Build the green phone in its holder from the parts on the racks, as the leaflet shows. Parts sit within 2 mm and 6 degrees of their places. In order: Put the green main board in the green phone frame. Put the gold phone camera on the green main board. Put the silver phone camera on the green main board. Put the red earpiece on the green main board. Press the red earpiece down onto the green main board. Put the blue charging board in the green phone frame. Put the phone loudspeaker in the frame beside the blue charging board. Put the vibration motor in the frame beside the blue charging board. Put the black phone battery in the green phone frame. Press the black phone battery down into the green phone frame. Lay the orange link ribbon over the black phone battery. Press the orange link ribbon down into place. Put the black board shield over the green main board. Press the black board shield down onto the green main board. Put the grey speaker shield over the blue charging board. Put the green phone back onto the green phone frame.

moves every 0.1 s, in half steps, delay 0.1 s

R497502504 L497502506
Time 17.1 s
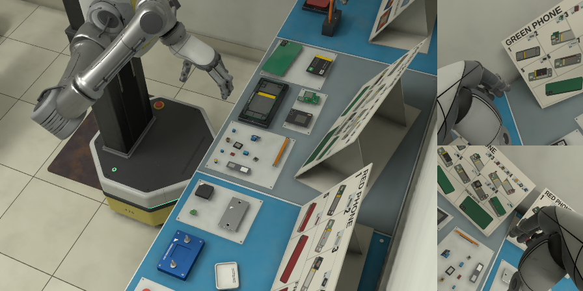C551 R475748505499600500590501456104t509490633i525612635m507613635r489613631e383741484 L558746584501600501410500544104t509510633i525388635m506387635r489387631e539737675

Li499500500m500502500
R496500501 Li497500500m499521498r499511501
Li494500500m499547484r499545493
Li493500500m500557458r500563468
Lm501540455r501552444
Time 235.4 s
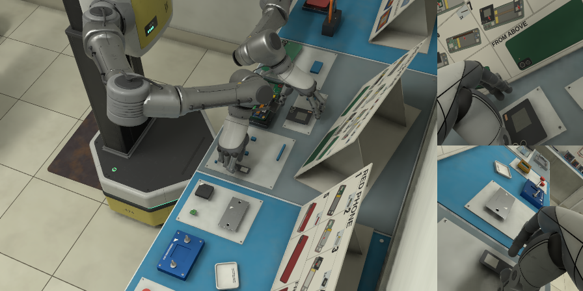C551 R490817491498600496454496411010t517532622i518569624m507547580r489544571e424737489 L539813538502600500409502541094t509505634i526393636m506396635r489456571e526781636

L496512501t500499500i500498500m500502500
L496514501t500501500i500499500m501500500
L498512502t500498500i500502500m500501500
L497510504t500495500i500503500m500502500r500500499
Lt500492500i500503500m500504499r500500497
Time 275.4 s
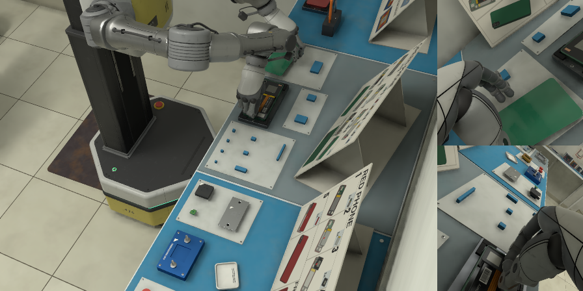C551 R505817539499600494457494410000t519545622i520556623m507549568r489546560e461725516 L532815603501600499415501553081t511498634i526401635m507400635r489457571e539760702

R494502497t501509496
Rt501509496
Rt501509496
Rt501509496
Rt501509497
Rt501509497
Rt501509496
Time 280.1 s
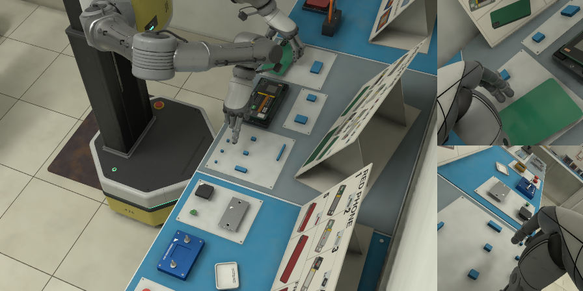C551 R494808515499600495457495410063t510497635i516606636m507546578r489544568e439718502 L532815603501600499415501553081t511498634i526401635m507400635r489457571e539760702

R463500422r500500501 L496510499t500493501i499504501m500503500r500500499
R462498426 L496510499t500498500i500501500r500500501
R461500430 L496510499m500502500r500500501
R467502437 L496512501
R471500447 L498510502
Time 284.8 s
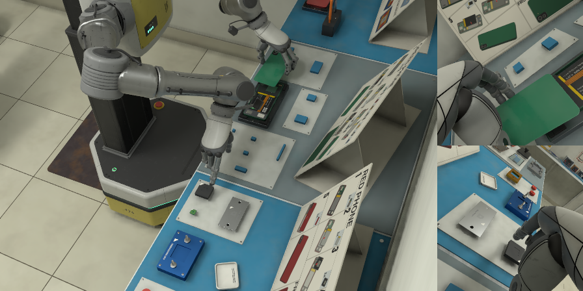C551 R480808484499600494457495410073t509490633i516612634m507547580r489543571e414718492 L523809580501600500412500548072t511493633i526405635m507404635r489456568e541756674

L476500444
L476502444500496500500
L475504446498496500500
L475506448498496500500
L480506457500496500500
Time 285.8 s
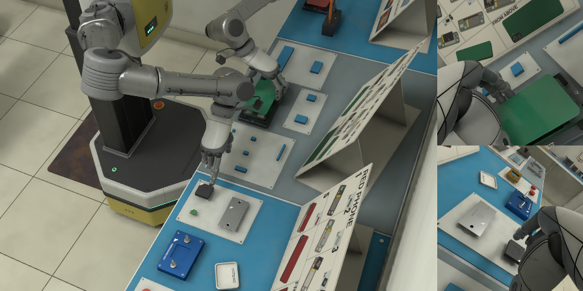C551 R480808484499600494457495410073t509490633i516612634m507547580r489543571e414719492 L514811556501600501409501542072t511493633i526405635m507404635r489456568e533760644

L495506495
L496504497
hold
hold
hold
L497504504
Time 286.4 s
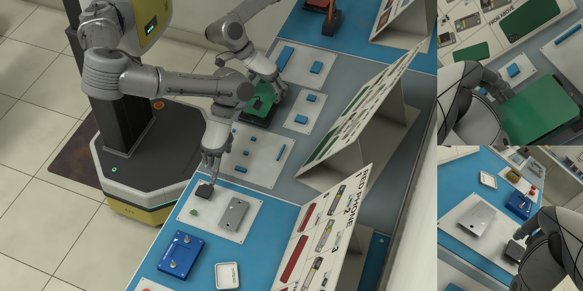C551 R480808484499600494457495410073t509490633i516612634m507547580r489543571e414718492 L514813554501600500409501542072t511493633i526405635m507404635r489456568e533760643

L497508504
L497510504
L497510506502500502500
L497508504
L498506502
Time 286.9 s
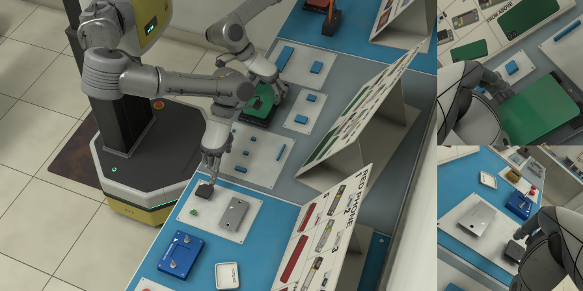C551 R480808484499600494457495410073t509490633i516612634m507547580r489543571e414718492 L513815555500600501409500542072t511493633i526405635m507404635r489456568e533761643

L495504503
L495502503
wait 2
L498502502
L498504502
hold
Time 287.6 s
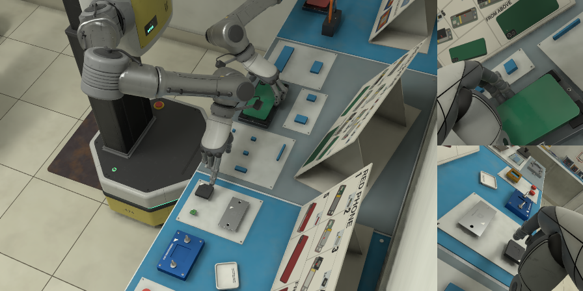C551 R480808484499600494457495410073t509490633i516612634m507547580r489543571e414718492 L513815555500600501409500542072t511493633i526405635m507404635r489456568e533761643

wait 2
Lt501498500i499501500
Lt500501500i500501500
Li500499500m500499500
Lt500501500
Lt500501500i500498500m500498500
Li500498500m500498500
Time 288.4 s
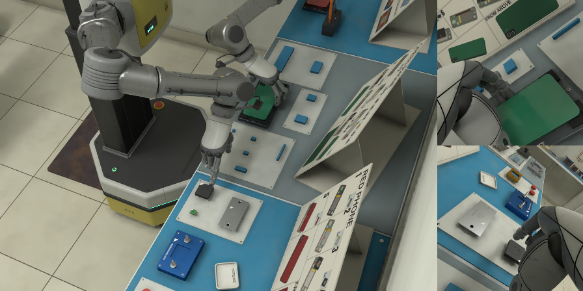C551 R480808484499600494457495410073t509490633i516612634m507547580r489543571e414718492 L513816555500600501409500542075t511495633i526404635m507404635r489456568e533762643

Lt499503500i500496500m500497500
Li500497500m500498500r500501502
Lt500501500i500499500
Lr500501502
hold
Lr500500501
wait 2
L498496502
L498490502
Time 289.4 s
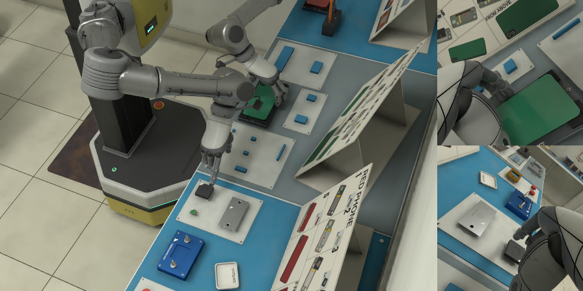C551 R480808484499600494457495410073t509490633i516612634m507547580r489543571e414718492 L513816555500600501409500542080t511497633i526401635m507401635r489457571e533762643

L497486504
L497486504
hold
hold
Lt501496500i500503500m500502500
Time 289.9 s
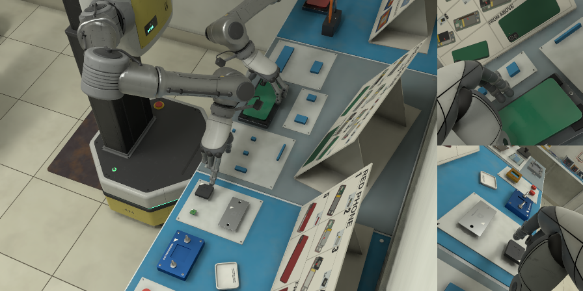C551 R480808484499600494457495410073t509490633i516612634m507547580r489543571e414718492 L513813555500600501409500542080t511497633i526401635m507401635r489457571e533760643

Lt501493500i500507500m500505500
L495500503t502490500i500510500m500508500
Lt502490500i500510500m500510500
Lt502489501i500510500m500511500
Lt502490501i500510500m500511500
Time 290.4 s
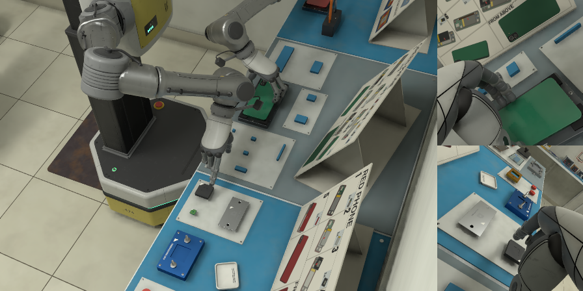C551 R480808484499600494457495410073t509490633i516612634m507547580r489543571e414718492 L513813555500600501409500542057t513485633i526413635m507411635r489457571e533760643

Lt501491500i500511500m500511500
Lt501491500i500510500m500511500
Lt500499499i499501500m500502499
Lt500493499i499502500m500503499r500500498
Lt500500501i500502500m500502500r500500501
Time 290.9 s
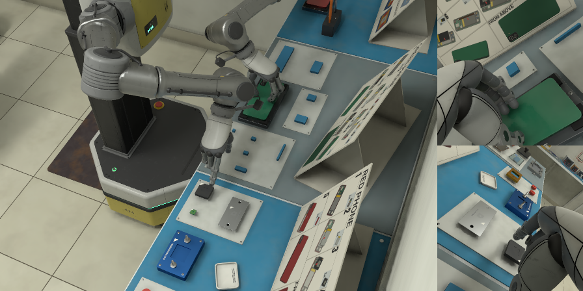C551 R480808484499600494457495410073t509490633i516612634m507547580r489543571e414718492 L513813555500600501409500542034t515474634i525425635m507424635r489457571e533760643

Lt500498501r500500501
Lt500498500r500500501
Lt501491498i499505499m500504499r500499497
Lt500499500i500500501m500501500r500499500
Lt500502500i500499500m500499500r500500501
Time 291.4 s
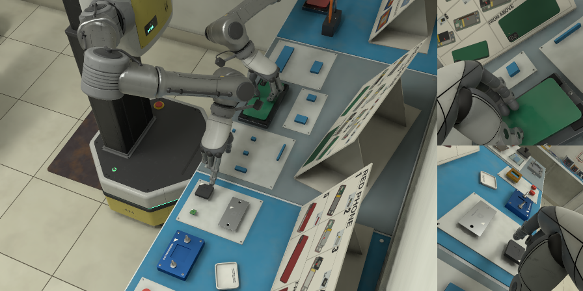C551 R480808484499600494457495410073t509490633i516612634m507547580r489543571e414718492 L513813555500600501409500542022t516467633i525430635m507429635r489456570e533760643

Lm500498501
Li500499500
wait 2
L498502502
L498504502
L497506504
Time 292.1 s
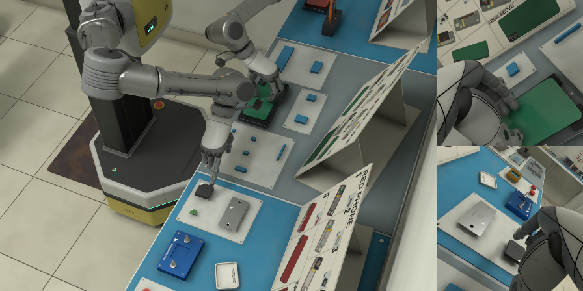C551 R480808484499600494457495410073t509490633i516612634m507547580r489543571e414718492 L513813554500600501409500542028t515471634i526427636m507427636r489456571e533760643

hold
L498506502
hold
L497508504
L497510504t500501501
L497512504
L497514504
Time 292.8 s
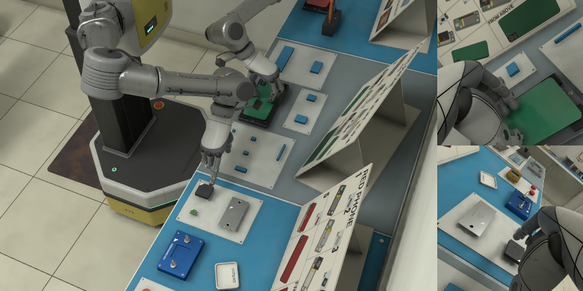C551 R480808484499600494457495410073t509490633i516612634m507547580r489543571e414718492 L514813554501600500409500542027t515471634i525427635m507427635r489456571e533761643

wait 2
L497512504
L497508504m499500500
L495506503t500502501
L496504501
hold
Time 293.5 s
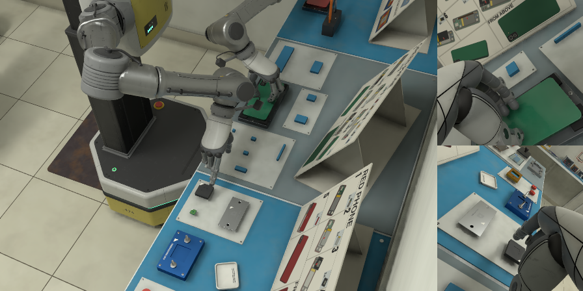C551 R480808484499600494457495410073t509490633i516612634m507547580r489543571e414718492 L513813554500600501409500542027t515470635i525427635m506427635r489456571e533761643

L496504501t500503500m501500500
L494504501
L494502499
L494496499
L496490501
L497490504t500499500
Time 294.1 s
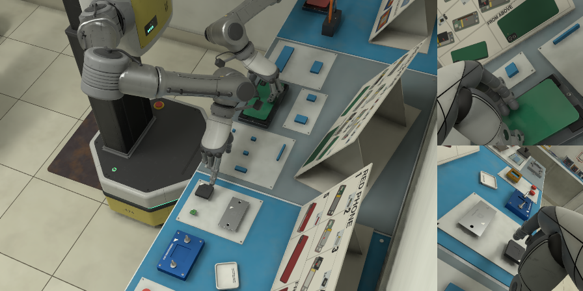C551 R480808484499600494457495410073t509490633i516612634m507547580r489543571e414718492 L513812554500600501409500542030t515473634i525427635m507427635r489456571e533760642

hold
hold
hold
L497494504
L497484504t500501500i500499500m500499500
L499474508t499504500i500495500m500495500e503486507
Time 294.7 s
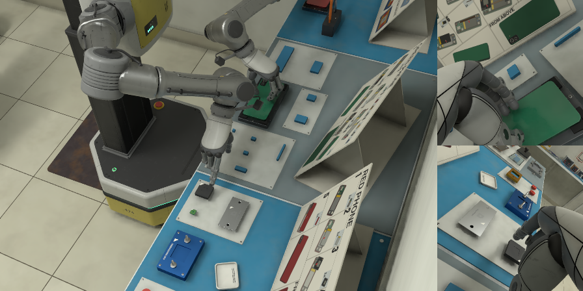C551 R480808484499600494457495410073t509490633i516612634m507547580r489543571e414718492 L513810554500600501409500542028t515472634i525427635m507427635r489456571e533759643

Re530514504 L502468514t499508500i500492500m500492500
L504464527t498510500i500490500m500490500
L509466540t498511500i500490500m500490500e515488536
Re532510502 L515468551t498511500i500489500m500489500
L517478563t498511499i500489500m500489500
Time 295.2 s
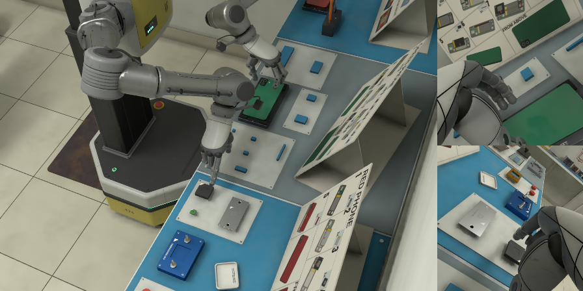C551 R480807484499600494457495410073t509490633i516612634m507547580r489543571e414718492 L515801560500600500409500542054t513484635i526414636m507414636r489456571e535754648

L520486574t498510499i500489500m500489500e520498572
L521486580t498510500i500490500m500489500
L521492584t498511500i500490500m500489500
L523496582t498511500i500492500m500490500
L523498578t498510499i500491500m500490500
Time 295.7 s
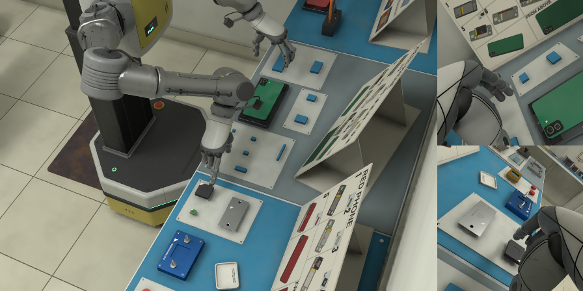C551 R480808484499600494457495410073t509490633i516612634m507547580r489543571e414719492 L522797581500600500409500542090t510502634i526396636m507396636r489456571e540751668

L522500574
L519500567i500496499e502504575
Re534510503 L518500559
L514502546
L510504532i500499500
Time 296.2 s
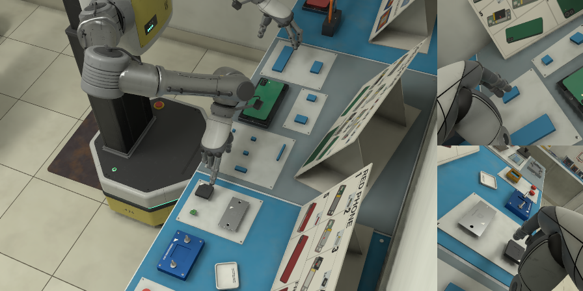C551 R480808484499600494457495410073t509490633i516612634m507547580r489543571e414718492 L528798599500600501409500542104t509510633i526388635m507388636r489456571e541750689

L504498515
hold
hold
hold
L496500501
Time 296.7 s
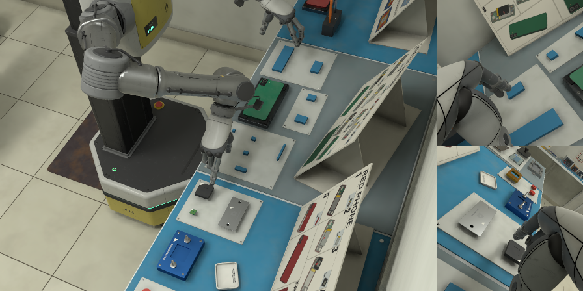C551 R480808484499600494457495410073t509490633i516612634m507547580r489543571e414718492 L529797601500600501409500542104t509510633i526388635m507388636r489456571e540751695

hold
hold
hold
hold
hold
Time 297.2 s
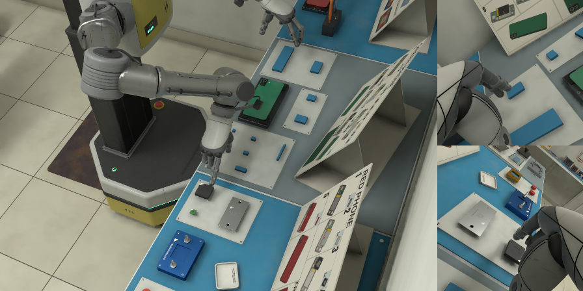C551 R480808484499600494457495410073t509490633i516612634m507547580r489543571e414718492 L529797601500600501409500542104t509510633i526388635m507388636r489456571e541751694

hold
hold
hold
hold
hold
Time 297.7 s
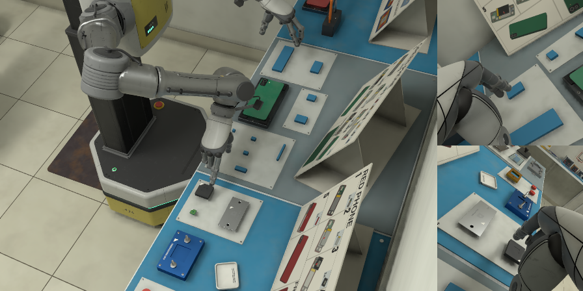C551 R480808484499600494457495410073t509490633i516612634m507547580r489543571e414718492 L529797601500600501409500542104t509510633i526388635m507388636r489456571e540751694

done
